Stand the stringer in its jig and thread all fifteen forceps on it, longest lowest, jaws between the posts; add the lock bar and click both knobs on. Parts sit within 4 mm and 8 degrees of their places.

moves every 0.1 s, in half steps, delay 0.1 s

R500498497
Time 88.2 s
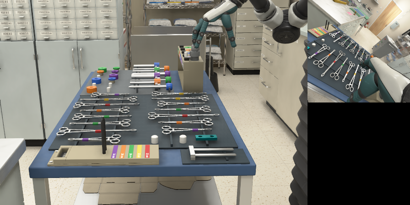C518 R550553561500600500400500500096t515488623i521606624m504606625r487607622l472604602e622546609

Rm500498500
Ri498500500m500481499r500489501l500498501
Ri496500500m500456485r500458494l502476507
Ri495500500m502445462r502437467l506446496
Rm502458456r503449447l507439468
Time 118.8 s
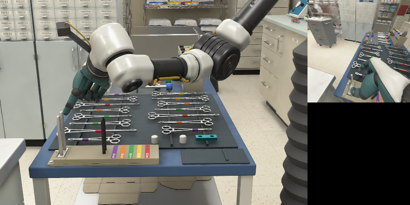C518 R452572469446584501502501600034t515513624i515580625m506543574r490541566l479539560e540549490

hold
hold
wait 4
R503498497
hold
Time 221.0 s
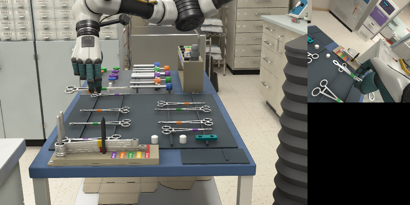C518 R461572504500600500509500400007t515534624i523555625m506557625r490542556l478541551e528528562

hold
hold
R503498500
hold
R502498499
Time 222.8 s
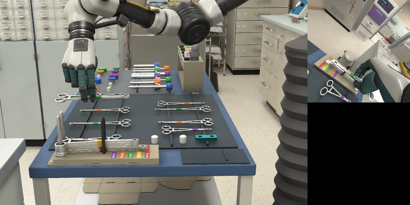C518 R461570476500600500506500400007t515534624i523555625m506557625r490542556l478542551e528534536

R503554461t500514496i499493498r500501500
R504574483
R503584497
R503576503
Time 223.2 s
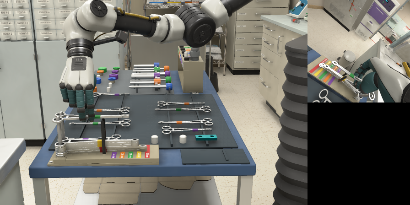C518 R462581468501600500505500400007t514534624i524555626m506557625r490543556l478542551e530534524

R504558502
R504538502
R503518500
R504506502
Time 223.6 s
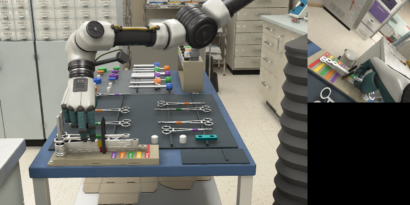C518 R461592469500600500505500400007t514534624i524555626m506557625r490543556l478542551e531534521

hold
hold
R504498502
hold
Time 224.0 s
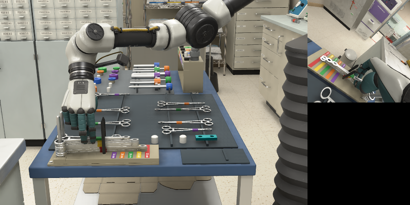C518 R461593469500600500505500400007t514534624i524555626m506557625r490543556l478542551e531534520

hold
Rt501507498i499497499m500496498
Rt500501500i500500501m500499500
Rt500498500i500502500m500502500
R504494502t500496500i500504500m500504500
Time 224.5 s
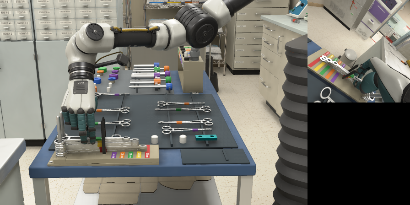C518 R461593469500600500505500400009t515533624i524556627m506558626r490543556l478542551e531534520

R504488502t500492500i501513500m500509500r500499502l500499501
R504480502i500510499m500508500r500500504l501498505
R504458502t500498500i500506499m500505500r500499503l500499504
R504434502500502500500r500498506l501498504
